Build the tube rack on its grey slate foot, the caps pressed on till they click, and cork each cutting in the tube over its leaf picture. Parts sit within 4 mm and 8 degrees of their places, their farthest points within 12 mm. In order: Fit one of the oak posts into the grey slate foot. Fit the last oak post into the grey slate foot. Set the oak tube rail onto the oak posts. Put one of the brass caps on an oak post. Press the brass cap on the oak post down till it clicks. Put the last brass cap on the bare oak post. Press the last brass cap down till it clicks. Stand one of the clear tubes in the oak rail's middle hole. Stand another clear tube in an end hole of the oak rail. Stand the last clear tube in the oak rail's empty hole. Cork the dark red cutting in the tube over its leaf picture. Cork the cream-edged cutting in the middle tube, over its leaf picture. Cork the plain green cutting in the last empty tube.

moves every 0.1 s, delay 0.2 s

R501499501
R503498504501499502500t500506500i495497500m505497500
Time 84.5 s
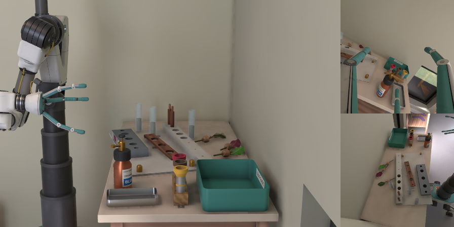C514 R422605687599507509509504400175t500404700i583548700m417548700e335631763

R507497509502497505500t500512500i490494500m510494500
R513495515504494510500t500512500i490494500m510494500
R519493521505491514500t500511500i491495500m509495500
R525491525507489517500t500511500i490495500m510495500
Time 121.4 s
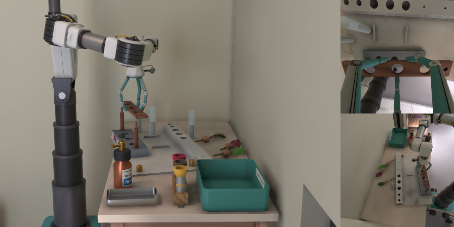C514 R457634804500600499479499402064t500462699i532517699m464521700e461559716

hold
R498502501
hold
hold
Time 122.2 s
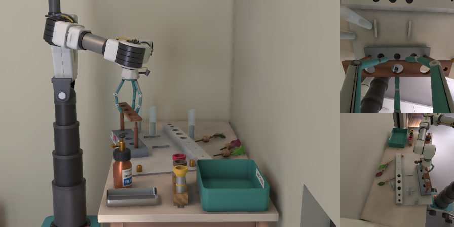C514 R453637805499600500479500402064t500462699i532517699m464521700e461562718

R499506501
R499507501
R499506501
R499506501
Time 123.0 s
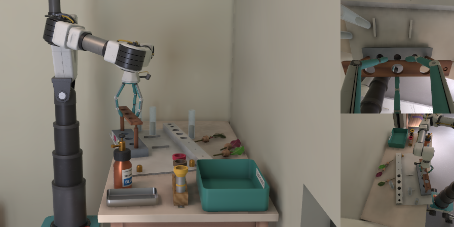C514 R453641806498600499479499402064t500462699i532516699m464521700e461565719

R499504501
R499509501
R499512501i491498498
R499511502
R499507502
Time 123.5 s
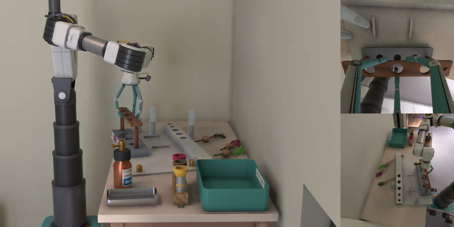C514 R453643805498600499479499402064t500462699i532516699m464521700e461565719

hold
hold
Rt500505500i493498499m510494499
R499499501t500502500i498499500m503498500
Rt500499500i501500500m499500500
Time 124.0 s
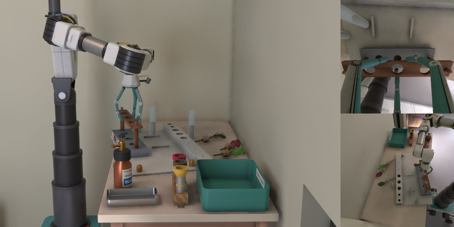C514 R454646806498600499479499402064t500462699i532517699m464521700e461567719

Rt500499500i501501500m499501500
Rt500498500i502501500m499501500
Rt500498500i502502500m498501500
Rt500494500i506504500m495502500
Rt500491500i509506500m494504500
Ri507505500m496502500
Rm499501499
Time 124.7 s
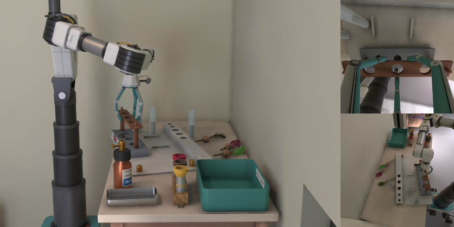C514 R454646806498600499479499402076t500456699i537520699m459523700e461567719

R499498501i501502500
R499489501m501500500
R500478499500500499500t500502500i498499500m502499500e500485494
R504468488499500494500t500508500i493496500m507496500
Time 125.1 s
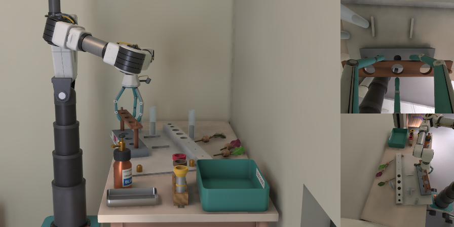C514 R453646806498600499479499402086t500451699i542524699m457525699e461567719

R509464474499499488500t500512500i490494500m510494500
R513469458498500485500t500512500i490494500m510494500
R515478447497501485500t500512500i490494500m510494500
R516489441495502488500t500512500i490494500m510494500
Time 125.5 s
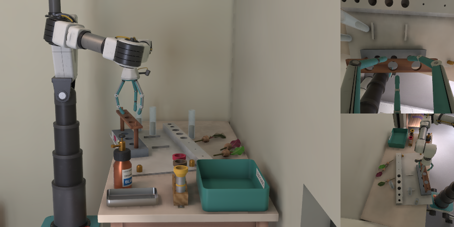C514 R456636800507600499479500402067t500461699i534520699m465520699e460560715

R516496440495502490500t500502500i497499500m503498500
R513503440494503493500t500506499i492495498m508495498
R511508440494503494500t500502500i497499500m503498500
R508514440494504496500t500503500i497498500m503498500
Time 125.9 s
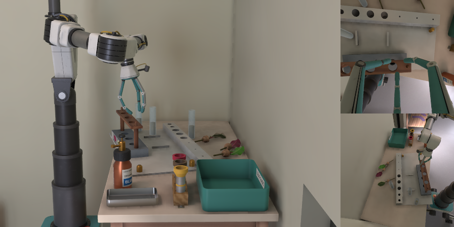C514 R463632780521598494477499403046t500471699i525515699m474515699e446554698

R507518440495504497500i501501501m499501501
R505521441495504498500t500502500i497498500m503499500
R504524441496503499500t500507499i492495498m508495498
R502528443496502500500t500500501i501500500m500500501
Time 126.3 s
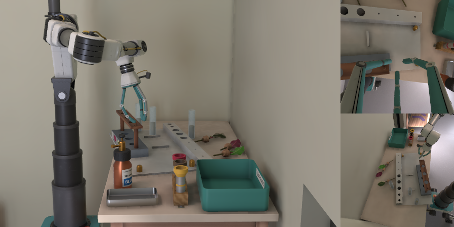C514 R468637758525596487473495404038t500474699i522513699m478513699e428552685

R501531444497502501500t500497501m497502501
R499534447
R498537450500501500500t500499500
R497537457501500500500
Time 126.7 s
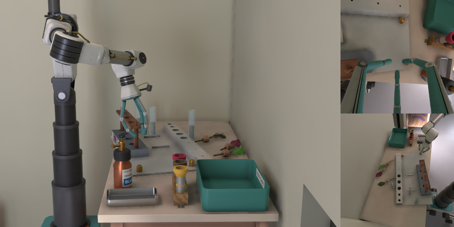C514 R469647738524595483470491405036t500475700i521512699m479512700e410552678

R496534465502499499500
R497528477502498499500
R497521487
R498511495
